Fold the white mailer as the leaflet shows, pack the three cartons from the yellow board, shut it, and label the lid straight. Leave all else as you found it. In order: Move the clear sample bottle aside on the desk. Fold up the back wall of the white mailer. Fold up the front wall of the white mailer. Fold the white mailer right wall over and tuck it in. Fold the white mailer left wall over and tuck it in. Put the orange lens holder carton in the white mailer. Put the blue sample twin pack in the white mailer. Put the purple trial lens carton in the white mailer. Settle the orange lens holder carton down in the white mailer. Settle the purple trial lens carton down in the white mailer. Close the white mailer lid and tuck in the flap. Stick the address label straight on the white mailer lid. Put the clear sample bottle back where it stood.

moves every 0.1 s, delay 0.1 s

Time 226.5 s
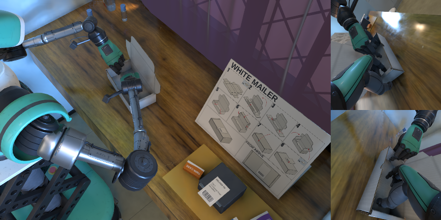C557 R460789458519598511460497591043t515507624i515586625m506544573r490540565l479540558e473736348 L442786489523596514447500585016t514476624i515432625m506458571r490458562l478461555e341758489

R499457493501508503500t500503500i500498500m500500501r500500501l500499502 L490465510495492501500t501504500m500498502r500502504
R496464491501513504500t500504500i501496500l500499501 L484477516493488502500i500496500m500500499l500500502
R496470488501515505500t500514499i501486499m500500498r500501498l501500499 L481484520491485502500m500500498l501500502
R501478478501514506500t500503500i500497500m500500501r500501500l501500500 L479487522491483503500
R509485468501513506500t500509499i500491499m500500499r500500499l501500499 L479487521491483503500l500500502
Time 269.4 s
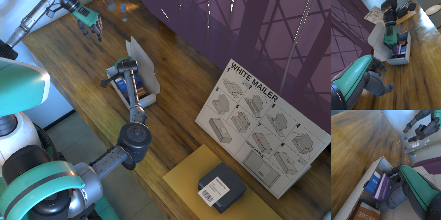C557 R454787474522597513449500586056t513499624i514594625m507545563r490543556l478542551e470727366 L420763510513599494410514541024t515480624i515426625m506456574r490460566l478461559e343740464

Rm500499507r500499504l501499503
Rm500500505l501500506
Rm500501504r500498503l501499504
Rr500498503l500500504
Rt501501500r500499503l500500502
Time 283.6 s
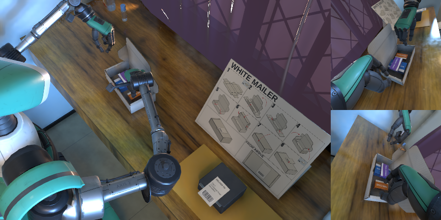C557 R462771445493600503478496597015t515526624i515567625m506544574r490540566l479539559e491723337 L432762490500597475403506523002t515466623i516441625m507456574r490460565l478461559e347745462

R514490488498516510500 L503506479508516496500i500498500
R514491487498516510500 L507508480508516496500
R514492487498516509500 L511509480508517497500
R515493488499516508500 L514511480507517497500
R515494490499517507500 L516511480507517497500
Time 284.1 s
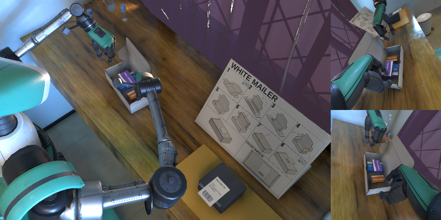C557 R468767439478598504505497600015t515526624i515568625m506544574r490540566l479539559e494723329 L435766481501599489413506548008t515470624i515437625m507456575r490460566l478461560e348747460

R514496490499517506500 L517512480507517497500
R514498491500517505500 L517512481507517496500
R515500491500517504500 L517512481506517496500
R515503492500518503500 L518514484506516497500
R516505493500519502500e501499490 L520517489505514499500
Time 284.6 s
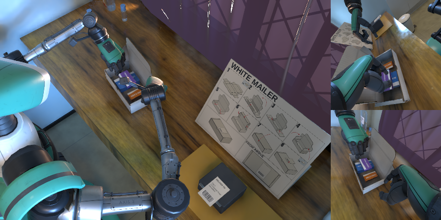C557 R476765434470595512535499594015t515526624i515568625m506544574r490540566l479539559e495723321 L443772471506600501432503573008t515470624i515437625m507456575r490460566l478461560e355750459

R516506494500518501500 L521520497502510502500
R516505495501518501500 L521523505498505504500
R512505495501515501500 L516522508497501505500
L509518506498500504500
L503511502499500502500
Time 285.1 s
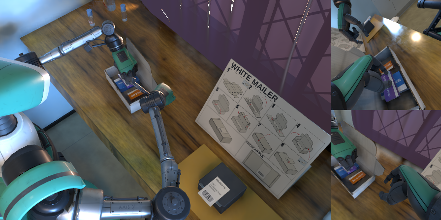C557 R484768432473594522563500578015t515526624i515568625m506544574r490540566l479539559e495725317 L453783470502600501444500583008t515470624i515437625m507456575r490460566l478461560e368750458

hold
hold
Li499498501
hold
Lt498499500
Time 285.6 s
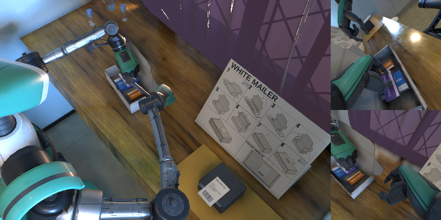C557 R484768431474594523564499577015t515526624i515568625m506544574r490540566l479539559e495725317 L454783470501600500444500583008t516470624i515438625m507456575r490460566l478461560e370749458

Li499497501
R501501502499500500500 Li499496501
hold
R501501502
Li499496501
Li499495501
R503501504500501500500
R512506516501506501500 Lt498498500
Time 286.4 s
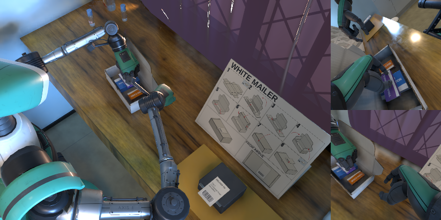C557 R484768431474594522564500577015t515526624i515568625m506544574r490540566l479539559e495725317 L454783470501600500444500583008t516470624i515438625m507456575r490460566l478461560e370750458

R519511529503512503500 Li499495501
R509513531507512507500
R494512524510508510500 Li499495501
R484509510510501507500 Li499495501
R480506499508494501500e499507490
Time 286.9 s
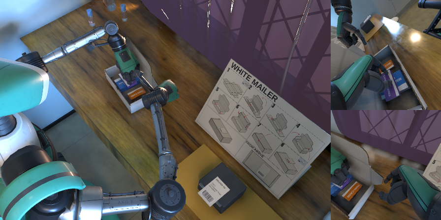C557 R486772443470589534574500567015t515526624i515568625m506544574r490540566l479539559e492730324 L454783470501600500444500583007t515469625i515437625m507456575r490460566l478461560e370750458

R477503494507490497500
R476503494507488494500 Lt497500499
R476504501510488491500
R479505508513490490500
R482505515514494489500i501496499 Li499494502
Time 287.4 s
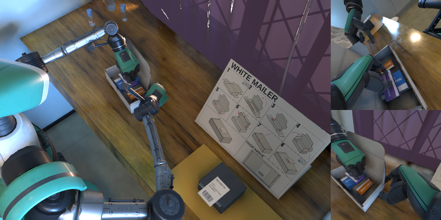C557 R475773441469586542562485577017t515526624i515571626m506544574r490540566l479539559e491734318 L454783470501600500444500583007t515469624i515438625m507456575r490460566l478461560e370750458

R485504517513498490500t500499500i501497500
R495500506504503495500 Lt501498500i500499500m500500499
R507495491493508500500 Lt502493499i501506498m500500497r500500498l501500498
R515491483487511503500 Lr500500497
R517491485486511504500t500497500i499503500 Li501507498m500500497l501500497
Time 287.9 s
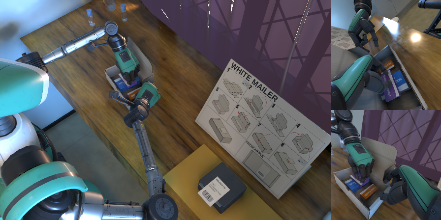C557 R471773444480584550559470575016t515525624i516567625m506544574r490540566l479539559e488741319 L454783470501600500444501583006t514469624i516438625m507456574r490460566l478461559e370750458

R523492496486512504500i499504500e508481513 Lt501494499m500500497r500500497
R529492508486513504500 Lt500504501i499493502m499500502r500500502l500500502
R529492517489512505500i500503500 Lm499500502r500500502l500500502
R522494520494511506500t500499500 Lt501506502
R508497520502508507500 Li499493502m500500502r500500501l500500501
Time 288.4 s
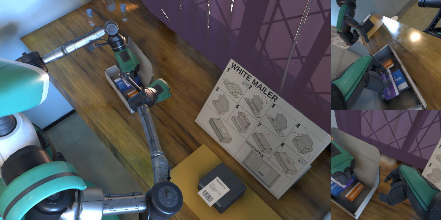C557 R483769443482592534576491565021t515522624i515572626m506544574r490540566l479539559e491733326 L454783471500600501444499583002t515467623i516442624m506456572r490460565l479461559e370749459

R494500518510504509500 Lt500506502i498492502r500500501
R487502515514502510500 Li498492502
R486503513514500510500 Lt500506502i498492502
R487503514513499509500 L499510500t500506501i498491502
R490502514511499508500t502500501e494511500 Lt500507501
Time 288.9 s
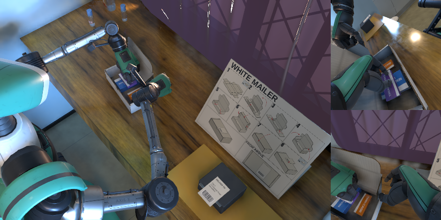C557 R481768452471582549581495558022t514522624i515573626m506544574r490540566l479539559e487739329 L455783470500600501444499583005t515468624i516440625m506456574r490460566l479461559e370749458

R494502510507500505500e497505501 Li498491502
R498501505t503500501e499502501
Li498490502
Rt503501500i500497500 Li498489502
Rt502501500i500495500 Lt501507502
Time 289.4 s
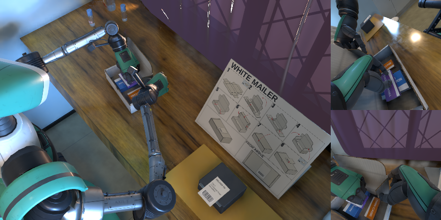C557 R478768456465574557581494558021t514522625i515573626m506544574r490540566l479539559e486742329 L455783470501600500444500583006t515469624i516439625m506456574r490460566l479461559e370750458

R501501502 Li498488502
Rt501501500i499494500
Ri500494500 Li498488502
Ri500494500 Lt500508501
Ri500494500
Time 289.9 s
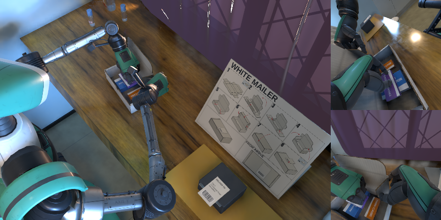C557 R478768456465574557581494558017t514522625i515566626m506544574r490540566l479539559e486742329 L455783470501600501444500583007t515469624i515437625m506456575r490460566l479461559e370750458

Rt501503499i500497499 Lt500508501i498490502
R500501502t503520495i503482494m500500499r500500499l500500499
Rt505537486i506468484m501500497r500500497l500500497 Lt500505501
Rt507545479i509460476 Lt500504501
Rt504528487i507466479m500500497r500500497 Lt500503501i499492501
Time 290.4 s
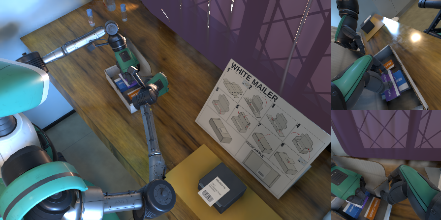C557 R478769456465574557581494558002t515534622i516558624m506544573r490540565l479539558e486742330 L455783470501600500444500583012t515473625i515435626m506456575r490460566l479461559e370750458

R499499501t503522489i508465477m500500497r500500497l501501498
Rm500500497l501501498 Lt500502501
R500500501t503526486i508462475m500500497r500500497l501501498 Li499493501
R500500502m500500497r500500497l500500498 Lt500502500i499494501
Lt500501500i499495501
Ri508463475m500500497r500501498l500500498 Li499496501
R500500502
Lt500499500i499496501
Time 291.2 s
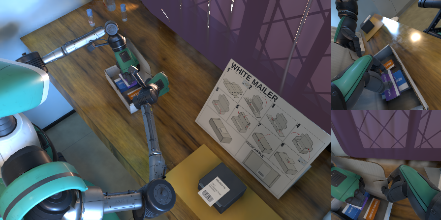C557 R479769456465574557582494558000t516541621i517554624m507544565r491540558l479540553e486742330 L455783470501600501444500583012t515472625i515434626m506456575r490460566l479461559e370750458

Rt502521490i506471482m500500499r500501499l500501499 Lt499499500i499497501
Rt501508497i502489495r499500500l500501500 Lt499498500
R499500500t500499500i500501500m500500501r500499500l500500501
R499501499t500499500i500501500r500499501l500499501 Lt499497500i499498500
R499501499t500498500i500501500
R499501498t500498500i500500499 Lt500496499
Rt501494500i500504499m500500501r500500501l500500501 Li500499500
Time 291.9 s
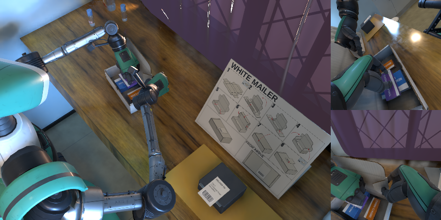C557 R478769456465574557581494558000t515538621i516559625m507544565r490540558l478540553e486742329 L455783470501600500444500583011t515472625i515434626m506456574r490460566l479461559e370750458

R500501499t500487502i499509499m500500502r500500502l500500502 Lt500496499i499500500
R500501498499500500500t500484503i499510500r500501505 Lt500496499
R503499493494499496500t500485503i499510501m500498505 Lt500496499i500501500
R507497488489498492500t501489502i500503501m500500506r500500504l500500502
R509495487487497490500t500499501m500500506
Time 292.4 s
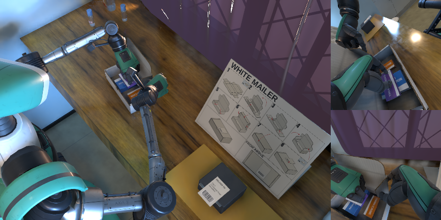C557 R478769453466576555581494558020t515522624i515571625m507544568r491541562l478540555e486741328 L455783470501600500444501583009t515470624i515435626m506456575r490460566l479461559e370750458

R509494487487495490500t500504500r499500502 Li500501500
R509493488487494490500i500499500r499500502l500500502
R507493489488494491500
R504495494492496494500r500500501 Li500502500
Rt500501500l501500501
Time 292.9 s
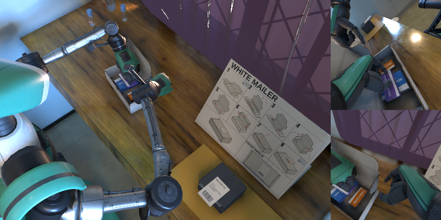C557 R483766445477591534575494566020t515522625i515571625m507544574r490540566l478540558e491732329 L455783470501600500444501583007t515468624i515435625m506456575r490460566l479461559e370750458

R501501501 Lt500500501
hold
Rl500499501 Lt500501501
Li500502500
Lt500502500
R501501502
Lt500503500
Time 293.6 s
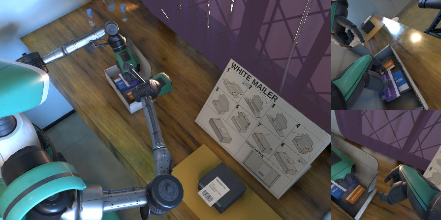C557 R483765445478593531574495567019t515523625i515571625m507544574r490540566l478539559e491731329 L455783470501600500444501583006t515468624i515436625m506456574r490460566l479461559e370750458

R500501502 Li500502500
hold
Lt500503501
R500490501497501497500t500501500e502490505 L497508502
R500471500493505492500t500507499i500494499r500500499e503477516 L497504502
R499456503489507488500t500503500i500499500r500499500 L490496499502500498500t500506500i500499500
R497454507487508487500t500501500i500499500r500499500 L479486493506500492500t500506500i500499500
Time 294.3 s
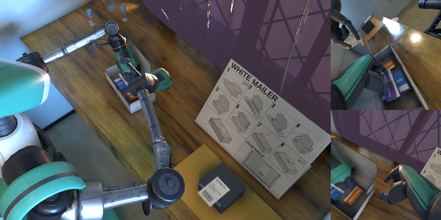C557 R484758444486596526576493564015t515526624i515568625m507544574r490540566l478539559e492727332 L455783470501600500444500583008t515470625i515437626m506456574r490460566l479461559e370750458

R492458516487509488500t501508498i501493499m500500499r500500499l501500499 L473479491507500489500t500505500i500495500
R486464529488510490500t500501500i500499500m499500501r500501500l501500500 L474482492506500491500t500502500
R484478534490508492500t500502500i500497500 L481490498504500494500t500502500i500494500
R486497530493505495500t500501500i500499500m500500501 L487498505502500496500
R489513523496503497500t501511497i501490497m500500497r500500498l500500498e479495526 L490502508501500497500t500503500i499496500
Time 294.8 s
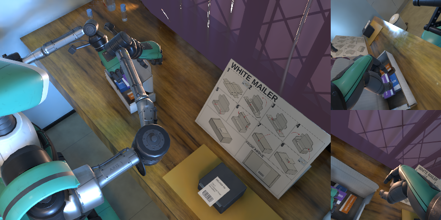C557 R479741456506600507584492554010t515529624i516566625m506544574r490540566l479539559e483711356 L444775468516598510444500583017t515476624i515431626m506456574r490460566l479461559e352751458

R491522518t499499500i499501500m501500500r500499500l500500501e486496516 L491503508501500498500t500503500i499496500
R494519512t500506499i500495499m500500499r500500499l500500499e492495509 L490502508501501499500t500504500i499496500
R497509505t499494502i499505502m500500502r500500501l500500501 L490501509502500498500t500504500i500496500
Rt500502500i500498500m499500500 L490503508t500504500i500497500
Rt499495501i499503501m500500501l500500501 L490503508501500498500t500505500i500496500
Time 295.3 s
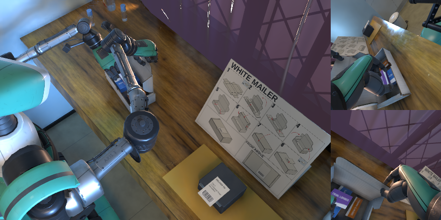C557 R476748462508600504584491553004t515533624i516562624m506543574r490540565l479539559e476709365 L439777473520597513444501583024t515481624i515426626m506456574r490460566l479461559e346750458

L491504508
Rt500496501 L494506506501500499500t500503500i500497500
L497509504i500498500
L500511502
L501510501
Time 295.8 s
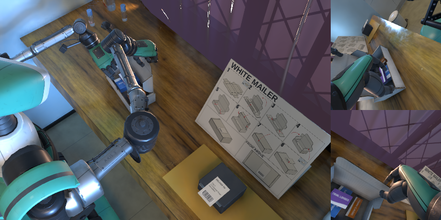C557 R476748462508600504584491553009t515529624i515564625m507543574r490540566l479539559e477709364 L436780476522597514444501583031t514485624i515421626m506456574r490460566l479461559e342750457

L501507500t501500500
Rt500506500i500496501
hold
Rt500506500i501495500
Rt500505500i501493500
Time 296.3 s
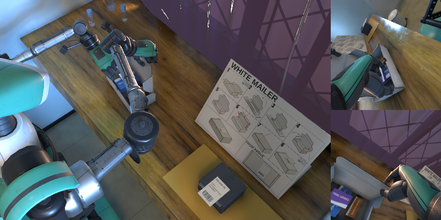C557 R476748462508600505584491553003t515534625i515561626m507543574r490540566l479539559e477709364 L436780476521597515444499583032t514486624i515421626m506456574r490460566l479461559e342750457

Rt500505500i501493500
Rt500505500i501493500
Rt500505500i501494499 Lt502499501
Rt500504499i501493498
Rt501514495i502484494m500500498r500500498l500500498
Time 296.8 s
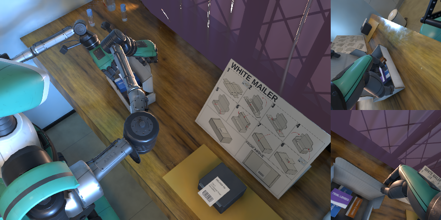C557 R476748462508600505584491553000t515539625i517554626m507543574r490540566l479539559e477709364 L436780476521597515444499583032t514486624i515421626m506456574r490460566l479461559e342750457

Rt502523489i504476488m500500497r500500497l501500497
R499501501502500497500t503526487i505475487m500500497
R498502500507500490500t503527487i505474487m500500497r500500497l501501497
R497502499510500485500t503526488m500500497r500500497 Lt502499500
R496503498510500484500t503525489m500500497l500500498
R496503499510500484500i505473487m500500497r500500497l500500498
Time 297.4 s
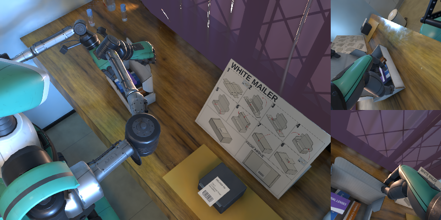C557 R476748462520597513582477552000t515541624i517553626m507544570r490540562l479540555e478710363 L436780476521596515444499583032t515486625i515421626m506456574r490460566l479461559e342750457

R497504499510500483500e500500500
R498505500511500483500m500500497r500501497l500501498e499500501
R498506500511500483500
R498508500510500483500m500500497r500501498l500501498
R499511500510500483500e494515504
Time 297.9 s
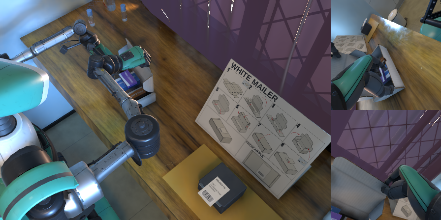C557 R475749461547583530571444544000t515541624i516553626m507544565r490541558l478541552e478711363 L436780476521596515444499583032t514486624i515421626m506456574r490460566l479461559e342750457

R500514500510501483500e493526502 Lt503499501
R501518501510501483500m500501499r499501499l500501499e491534500
R502525501510501483500e489538499
R502532501510500483500e486540498 Lt504499500
R501530501507500487500t503521490i506470486r500502499e486534498
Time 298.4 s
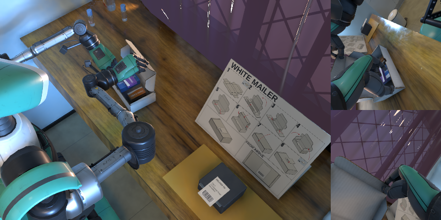C557 R474752461569558543550419530000t515543623i516554626m507544563r490542556l478542551e474723364 L436780476522596515444499583032t514486625i515421626m506456574r490460566l479461559e342750457

R501520501503500494500t503522490
hold
hold
hold
L498487502497495499500t502499500i500502500
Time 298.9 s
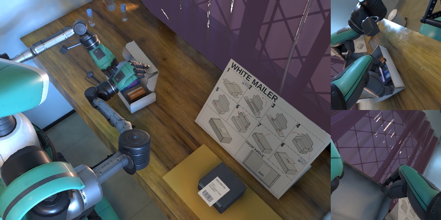C557 R474757461575545548539411523000t515542624i516555627m507545563r490543555l478542550e471731363 L436780476522596515444499583032t515486624i515421626m506456574r490460566l479461559e342750457

L497469504496489499500t501494499i501506499m500500499
L501461505495485499500t500486498i502514498m500500497r500500498l500499498
L506467505495483501500t500484497i502516497r500500497l501500497
Rt503525488i506470486 L509472505494482501500t499499501i499501501m500500501r500500501l500500501
L510475505495481501500t499503501i499498501r500500502l500500502
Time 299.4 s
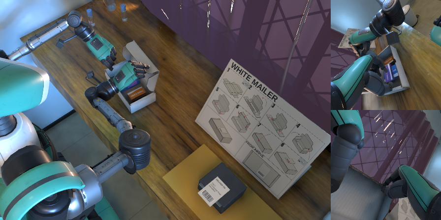C557 R474757461575545548539411523000t515542624i516555627m507545563r490543555l478542550e471731363 L436767478519597513429504570014t516474623i517433624m506456572r490460564l479461558e341747458

L510475504495481502500t499505502i499494502l500500502
L511475504495481502500i499498500
L512477504495481501500
L513479503495482501500
L515482503496482502500
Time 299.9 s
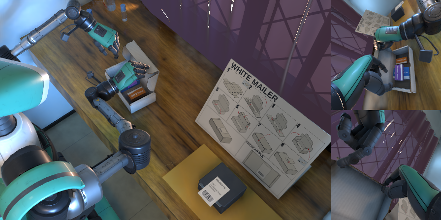C557 R474757461575545548539411523000t515542624i516555627m507545563r490543555l478542550e471731363 L441754479512599509410507542019t515477624i515429625m506456574r490460566l479461560e345745461

L516486502496481502500t500499500
L518489502497481502500t500494499i501504499m500500499r500500499l500500499
L520492502497481502500t500499500i500501500m500501500r499500500l501500500
L523496501497481502500t500496499i500503500r500500499
L524499501497481503500t500502501i500499501m500500501r500500501l500500501
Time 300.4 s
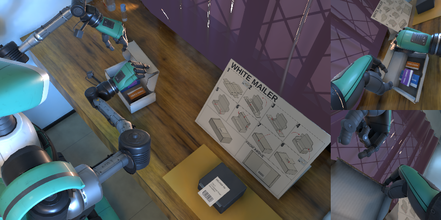C557 R474757461575545548539411523000t515542624i516555627m507545563r490543555l478542550e471731363 L449747480506600505401505509015t515474624i516431625m506456574r490460566l479461559e354743464

L525501501498481503500t500502500i500499500
L525502501498481503500
L526503500498481503500
L526503500498481503500
L525503500499481503500
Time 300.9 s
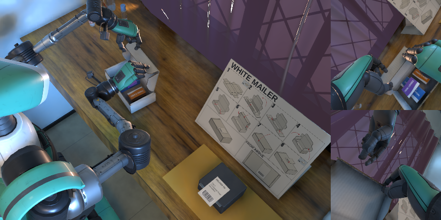C557 R474757461575545548539411523000t515542624i516555627m507545563r490543555l478542550e471731363 L462747480499600501403499475018t515476624i515430625m506457575r490460567l478461560e368742464

L524503500499482503500
L520506500499485503500
L516510500499488502500
L509515500499493502500
L503517500499497501500
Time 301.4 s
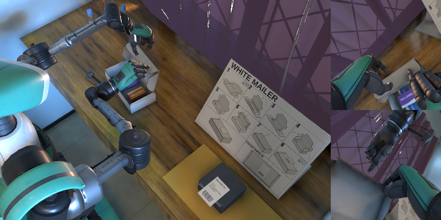C557 R474757461575545548539411523000t515542624i516555627m507545563r490543555l478542550e471731363 L473750479494600497415493448018t515476624i515430625m506456575r490460567l478461560e381741461

L500513501499500501500
L500506501
hold
L500505500500500500500
hold
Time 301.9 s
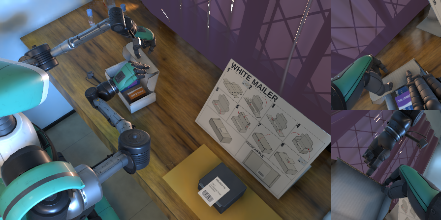C557 R474758461575545548539411523000t515541624i516555627m507545563r490543555l478542550e471731363 L473754479493600495416491446018t515477624i515430625m506456575r490460567l478461560e381742461

Rt502519492i504478491 Lt499499501
R501504500t501507498i501492498
Rt500499500i500501500e500506497
R501502500498500501500i500501500
R501500500t500499499i500501500e500508496
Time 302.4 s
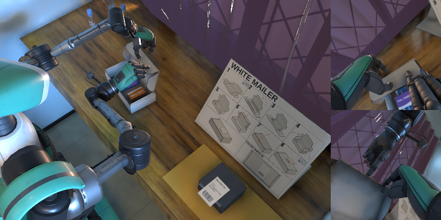C557 R474758461575546548539411524000t515539625i516556627m507545563r490543555l478542550e471732363 L473754479493600495416491446017t515476625i515430625m506456575r490460567l478461560e381742461

R501498500t500499499i500501499e500507496
R498498497499500501500i500502500e501509494 L499502500
R487496484497499505500t500494500i499508499m500499503r500499502l500499501e505514486 Lt500500499
R478495470494499509500t500497500i500503500m500499505r500497503l501497503 L499503500500500501500t500497499i500501500
R486494466492497511500t500492500i499506499m500499503r500499505l500498504 L497507499496500506500t500493499m500500499r500500499l501500499
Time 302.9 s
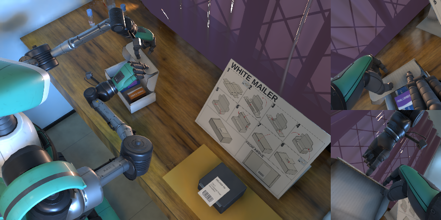C557 R472758459573549547541413527002t515535624i516559626m507544564r490543556l478542551e472737359 L473754479493600495416491446019t515477625i515430625m506456575r490460567l478461560e381742461

R502495471490495512500t500497500i500501500m500500507r500497505l501498506 L495510497492500512500t500487498i500508499m500500497r500500497l501500498
R516495476489493514500t500493500i499505499r500499506 L495512497492501514500t501481495i502515496l501500497
R521496478489491514500t500494500i500506500l501500504 L495513496493501511500t501482495i502515496m500500497r500500497
R522496479489491513500t500495500m499500502r500501503e527486462 L492513495497500504500t502478493i503518494m500500497r500500497l501500497
R520497479488491513500i500503500m499500502r500500502l500500502e524484463 L488512492502500497500t501484495i501510497m500500497r500500497
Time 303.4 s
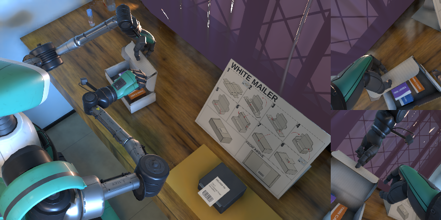C557 R472756444555572543556430545014t515526624i515566625m507544572r490540564l479539558e483736343 L471758477476596485419472448006t515469623i516438623m506457572r490460564l479461557e387739460

R518497479488490512500e520484462 L484511490506500491500t501488497i500505499m500500497r500500497l500500498
R518499478488489512500m500500501r500500501e517485461 L482510489508501487500t502487496m500500497r500499497l500500498
R518499478488489511500e514483463 L481509488509501486500t502486496i500506499m500500497l500499498
R517500479487489511500 L480510488510500485500t502485495i501509498
R517500479487489510500 L482511489510500485500t503484495i502511497m500499498r500499499l500499499
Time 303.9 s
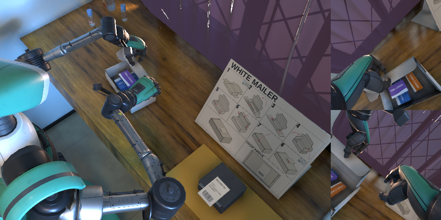C557 R481756432530589533558455568017t515524624i515569625m506544574r490540566l478539560e493728323 L464761473493600495416491446001t515465623i516441623m506456567r490459559l479460554e371748460

R515501481488489510500 L483512490510500485500t503483494i502512496r500499499l500499499
R510500488493493507500 L484513490510501485500m500499498r500499498
R504500496 L485515490510501485500t502487496i501507498l500499498e451503489
L485516491509500485500t501491497i500503500r499499498
L486518491509500485500t501494498i500500501m500500499
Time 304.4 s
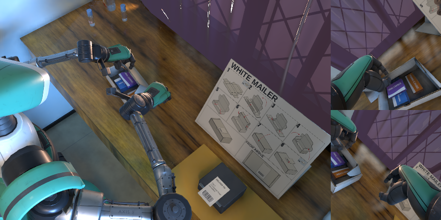C557 R486756424514596522552474581017t515524624i515569625m506544574r490540566l478539560e496722312 L457765469521597514419525448000t516463623i517444622m507455564r490458557l478459552e346752456

L487520492510500485500t501496499i500498501r499499499
L489521493511500485500t501498499i500497501r500499500
L490521494510500484500t500499500i499498501m500500501r500500501l500500501
L491520494510501484500t500499500i499500500m500500503r500501502l501501502
L492520495511500484500t501497499i500506499r500501502
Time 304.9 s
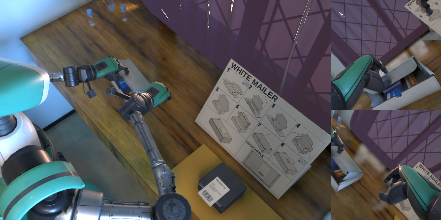C557 R486756424514597522552474581017t515524624i515569625m506544574r490540566l478539560e496722312 L452772465547583530430555455005t515466624i516436625m507455563r490457556l478458551e327756443

L492519495510500486500t501497499i501505499m500500501r500500501
L492517494t500499500i500502500m500500499r500499499l500499499
L492512495501500500500t500501500i500501500m500500498
L495505498498500504500t500501500i500501500
L498500499497500505500t501501500i501501499
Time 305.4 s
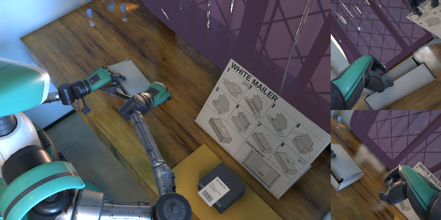C557 R486756424514597522552474581017t515524624i515569625m506544574r490540566l478539560e496722312 L448780463560570538441571462009t515468624i515431626m507455564r490458557l478458552e321764421

L500498500497500505500t501501500i501501499
L500498500497500505500t500507500i500497499m500500502r500501501l500501501
L500497500497500505500t500512499i500494499m500501505r500502504l500502504
L499498500496500505500t500506500i500497500m500501507l500501503
L498503499496500506500t500507500i500494500m500501507r500500504l500500503
